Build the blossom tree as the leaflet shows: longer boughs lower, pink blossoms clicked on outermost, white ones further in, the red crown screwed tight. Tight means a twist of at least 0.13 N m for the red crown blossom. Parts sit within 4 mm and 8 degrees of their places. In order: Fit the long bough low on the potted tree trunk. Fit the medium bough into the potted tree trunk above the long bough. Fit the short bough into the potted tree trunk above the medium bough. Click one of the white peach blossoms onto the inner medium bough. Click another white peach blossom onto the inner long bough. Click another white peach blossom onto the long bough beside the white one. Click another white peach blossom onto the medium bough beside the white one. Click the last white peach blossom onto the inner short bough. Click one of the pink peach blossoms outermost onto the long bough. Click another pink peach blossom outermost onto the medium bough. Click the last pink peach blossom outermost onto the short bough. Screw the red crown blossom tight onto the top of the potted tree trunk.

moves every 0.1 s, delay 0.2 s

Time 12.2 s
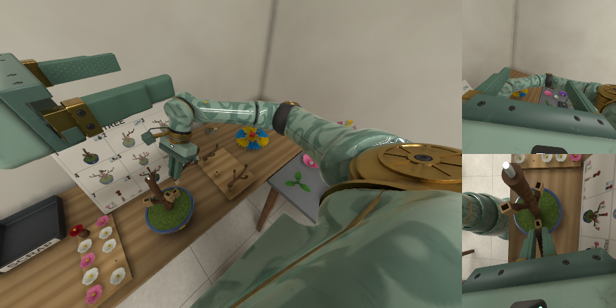C549 R451607321475589463418500557013e537565343 L470518301562507578578499438110e388562231 E460548

R499500499
R497503493
R496506488500499499500
R496509488
R496510491
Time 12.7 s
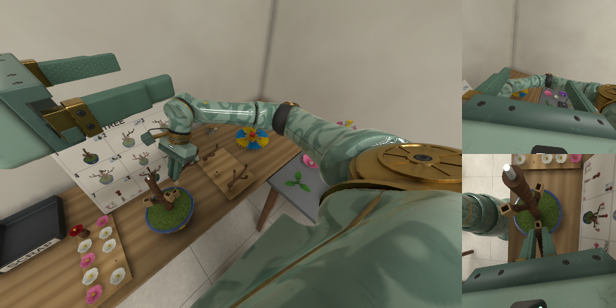C549 R450608320474589463418500557013e536566343 L470518301562507578578499438110e388562231 E460548

R498510495
R500510498
R501511500
R501513500e500509497
R501513500
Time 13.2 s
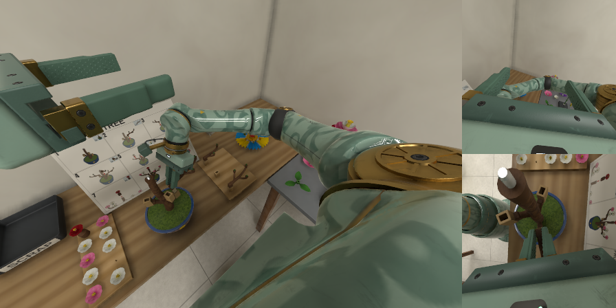C549 R448613316475589462417500556013e534569342 L470518301562507578578499438110e388562231 E460548

R501512500
R501508501
R501506501501500499500
hold
hold
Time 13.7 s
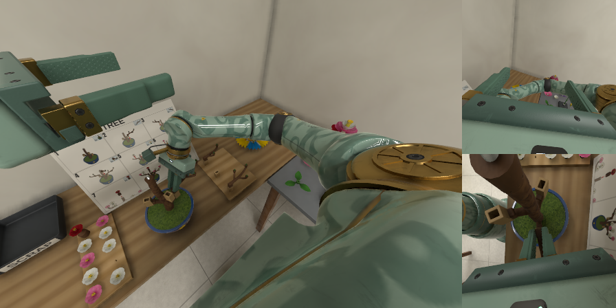C549 R448618316475589462417500556013e535572341 L470518301562507578578499438110e388562231 E460548

R500500501500500500500
hold
hold
hold
R500499500500500500500
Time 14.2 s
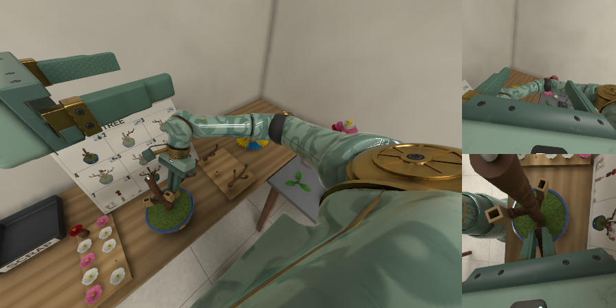C549 R449617316475589462417500555013e535572341 L470518301562507578578499438110e388562231 E460548

hold
hold
hold
R500500500500500500516
hold
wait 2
